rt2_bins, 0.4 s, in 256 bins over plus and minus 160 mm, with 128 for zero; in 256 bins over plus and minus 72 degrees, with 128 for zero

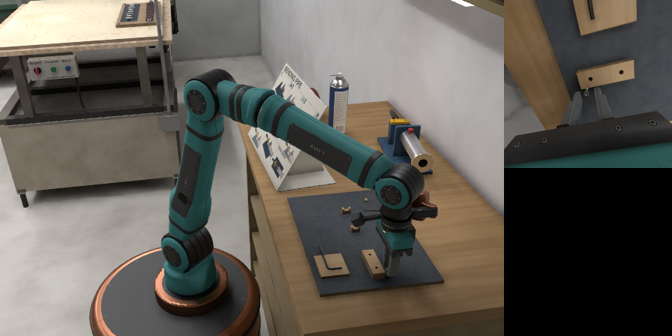R 542 -517 36, 0 0 -100, 3 100 0, 24. Base. Camera 94 -1432 863, 12 86 -49, 99 -15 -3

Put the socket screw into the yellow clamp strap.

0 128 128 128 128 128 128 249 128 128 128
